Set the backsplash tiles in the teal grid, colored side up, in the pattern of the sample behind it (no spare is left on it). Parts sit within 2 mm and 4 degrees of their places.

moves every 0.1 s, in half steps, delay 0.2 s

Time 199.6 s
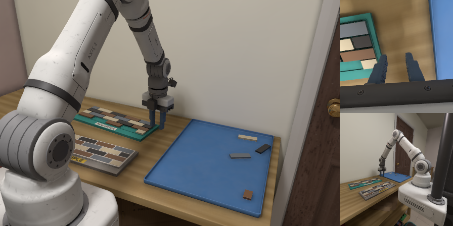C525 R495624489500600500583501445032e469499430

R613500473500510500500
R614500474499508498500
R611500474499508498500
R612500476500508500500
R614500474500510500500
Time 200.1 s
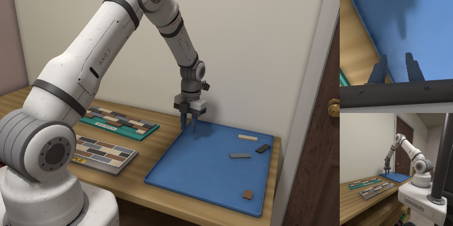C525 R524624483500600500579500438032e484504426

R614500474499510498500
R613500473500508497500
R611504474502508499500
R611506474500508500500
R609510475500508500500
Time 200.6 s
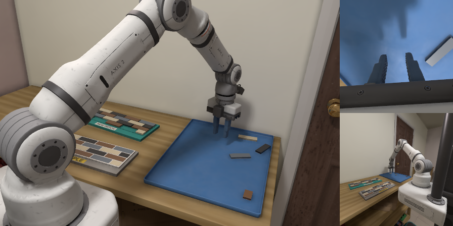C525 R553624477500600500574500432032e499513423

R603512477499508498500
R590512479500510497500
R573510483500510497500
R551508489500508500500
R531506493
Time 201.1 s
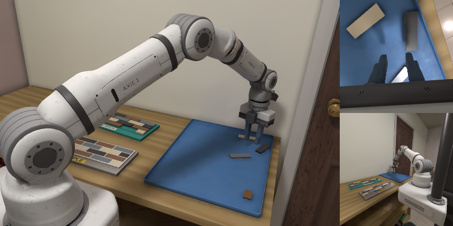C525 R580626471500600500568500427032e513529420

R513502498500502500500
hold
hold
hold
R497508500500496500500
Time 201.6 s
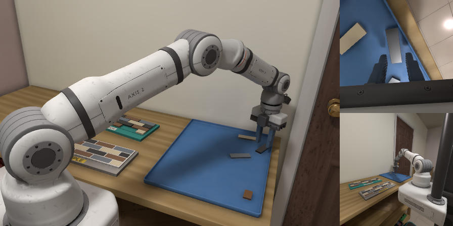C525 R588627469499600500565500424032e518536419

R496514501500494500500
R494522499500494500500
R497522500500494500500
R497520500
R500516500
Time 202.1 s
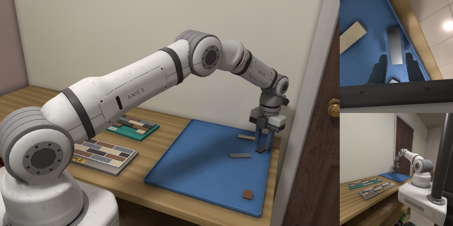C525 R587630470500600500568500426032e518537419

hold
R500504500
hold
R499500498500500500468
hold
hold
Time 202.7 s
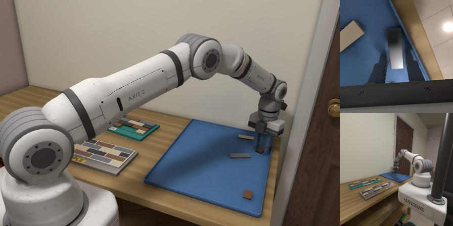C525 R587633470500600500569500427032e518539420

hold
hold
hold
hold
hold
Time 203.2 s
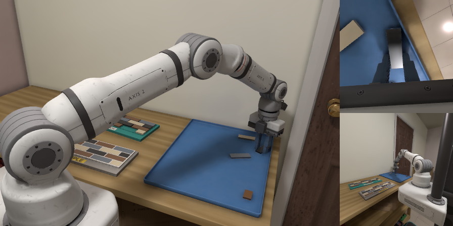C525 R587633469500600500569500427021e518538419

R500486500
R498474501
R489468505502492499500
R476472507500484500500
R456474514500474500500
R436476520500468500500
R416480527500466500500
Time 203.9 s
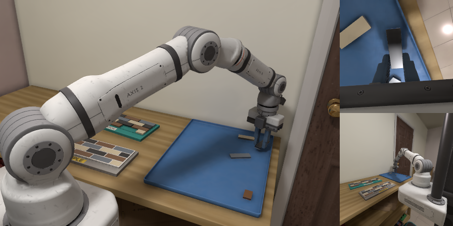C525 R585628470500600500573500431021e516533419

R402484531500466500500
R396490533500464500500
R392494534500464500500
R392498534498466501500
R390500535498466501500
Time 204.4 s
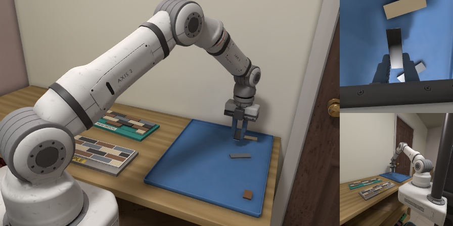C525 R564624477500600500590500456021e504518422

R390500535500466500500
R392498534501466502500
R392498534501466502500
R392500534500464500500
R390500535500464500500
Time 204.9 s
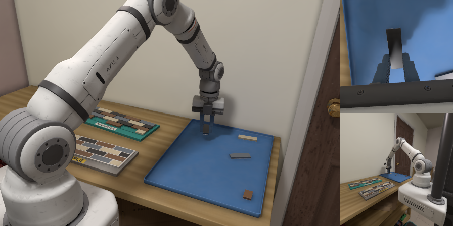C525 R535624485500600500599500485021e490509427

R390498535498466501500
R392498534500466503500
R392498534501466502500
R392500534500466500500
R392500534500466500500
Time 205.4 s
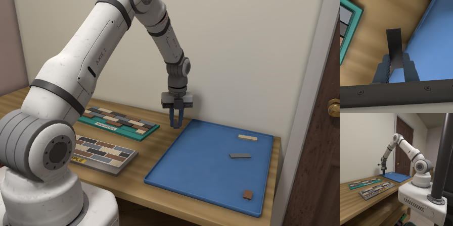C525 R507624494500600500599500516021e475504432

R391500537500464500500
R392498534501464502500
R392498534501466502500
R392500534500466500500
R390504535500466500500
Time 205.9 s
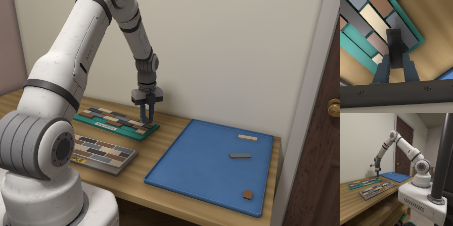C525 R479624502500600500589500546021e461502436

R390508535500466500500
R395510534501466502500
R402512531501466502500
R415512528501464502500
R430512522500466500500
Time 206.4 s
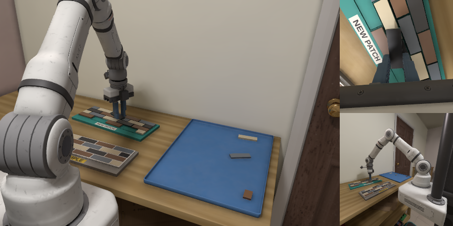C525 R451625511500600500571500571021e446505441

R451508514500472500500
R470504509500480500500
R488502504
R496502501
hold
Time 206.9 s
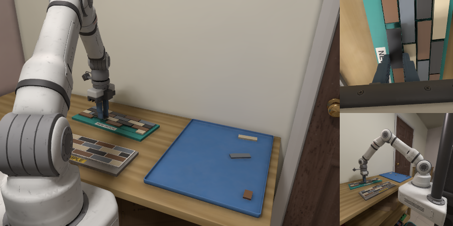C525 R435628516500600500550500587021e438509445

hold
R502502499
R503506500
R503510500
R500510500
R500508500
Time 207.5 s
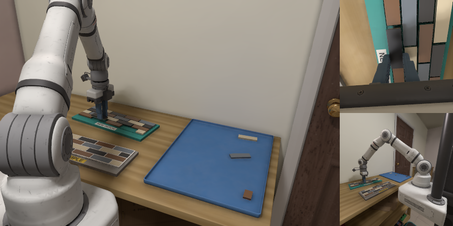C525 R435629516500600500549500587021e438510445

R500506500
R500504500
R500502500500498500510
hold
hold
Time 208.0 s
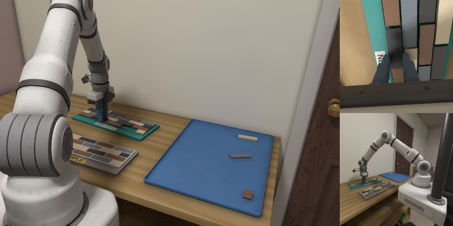C525 R435631516500600500549500587021e438511446

hold
hold
hold
R499490498
R500480497
R511476495500498500500
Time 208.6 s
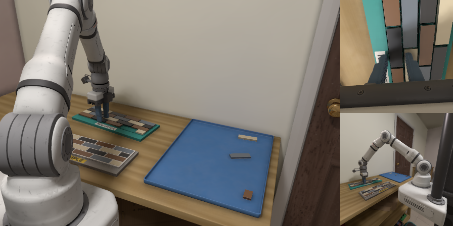C525 R435631516500600500548500588031e438511446

R526480489500494500500
R545482481500490500500
R563484471500488500500
R583486462500488500500
R597490454500488500500
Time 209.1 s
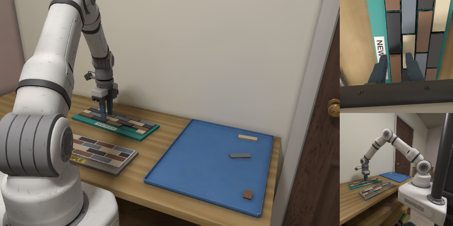C525 R442626513500600500544500590031e440507443

R606492453500488500500
R609496451500488500500
R609498451499488498500
R608500449499488498500
R609500451499488498500
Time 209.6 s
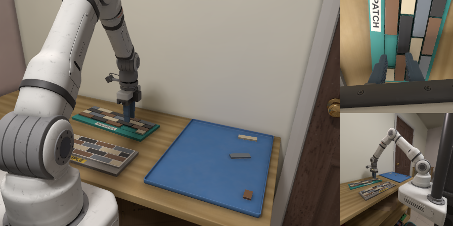C525 R467624502499600501534500594031e453501437

R609500451500488500500
R609500451500486500500
R609500451499486498500
R609500451499488498500
R609500451499488498500
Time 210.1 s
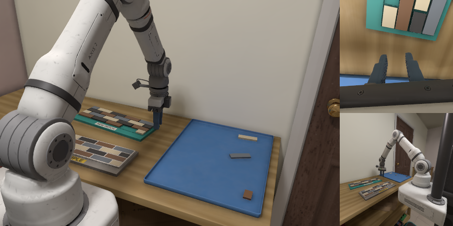C525 R496624489499600500522500597031e468499430

R608500449500488500500
R608498449500488500500
R609500451499488498500
R609500451499488498500
R609504451499488498500
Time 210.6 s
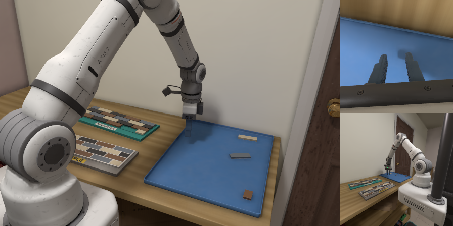C525 R524624477499600500512500599031e483501424

R608506452500488500500
R606510453502486499500
R600512455502488499500
R586512459499488498500
R570510468499488498500
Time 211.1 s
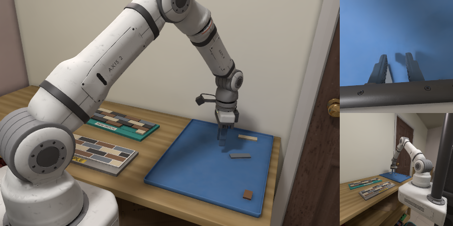C525 R552625465499600500500500600031e498507418

R548508478499490498500
R529504485500492500500
R513502494
hold
hold
